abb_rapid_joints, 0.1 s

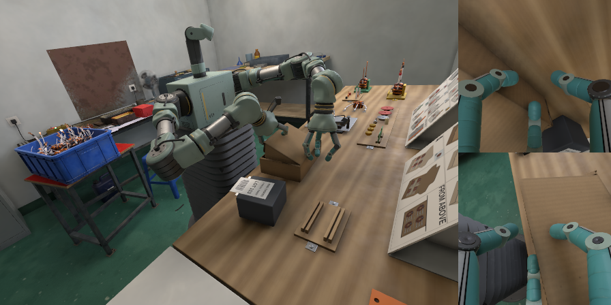R joints 75 39 -65 114 -96 77 -86, 426 -8 128, -10 74 -67, 67 -45 -59, 46, tips 0 -31 146, 26 15 146, -28 15 146. L joints 101 13 -105 70 -92 83 29, 591 7 63, 3 -24 -97, 100 0 3, 46, tips 0 31 147, 27 -16 147, -26 -15 147. Torso joints 258. Base. Camera 874 -659 472, -67 59 -46, 71 68 -16
T_ROB_R: MoveAbsJ [75.5,38.7,-64.8,114.2,-95.7,77.0,-85.6], vmax, fine, tool0;
T_ROB_R: g_MoveTo 45.6;
T_ROB_R: Set_thumb [0.0,-31.1,146.2];
T_ROB_R: Set_index [25.6,15.1,145.9];
T_ROB_R: Set_middle [-28.1,14.6,146.4];
T_ROB_L: MoveAbsJ [101.3,13.2,-105.4,70.3,-92.0,82.7,29.0], vmax, fine, tool0;
T_ROB_L: g_MoveTo 45.8;
T_ROB_L: Set_thumb [0.0,31.3,146.9];
T_ROB_L: Set_index [26.8,-15.6,146.6];
T_ROB_L: Set_middle [-26.4,-15.1,146.7];
Set_torso [257.7];
Set_base [0.0,0.0,0.0];

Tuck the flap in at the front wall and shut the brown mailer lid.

T_ROB_R: MoveAbsJ [73.9,38.7,-65.6,114.0,-96.7,76.0,-86.3], vmax, fine, tool0;
T_ROB_R: g_MoveTo 44.1;
T_ROB_R: Set_index [23.1,17.7,145.8];
T_ROB_R: Set_middle [-23.9,18.1,145.6];
T_ROB_L: MoveAbsJ [101.2,13.3,-105.4,70.5,-92.0,82.6,29.1], vmax, fine, tool0;
T_ROB_L: g_MoveTo 46.2;
T_ROB_L: Set_index [26.9,-15.2,146.4];
T_ROB_L: Set_middle [-26.6,-15.4,146.8];
Set_base [0.1,-0.1,0.0];
